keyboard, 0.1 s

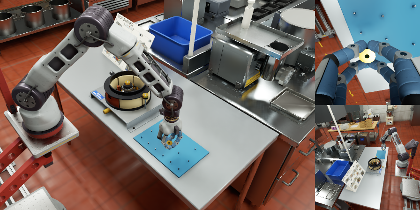R 78 905 810, 0 100 0, 88 0 48, 0, tips 19 -8 146, 18 8 145, -18 7 145, -18 -8 146. Base. Camera 1012, 2 65 76, 100 -3 0

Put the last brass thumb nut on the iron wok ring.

> a14 r9 w22 q8
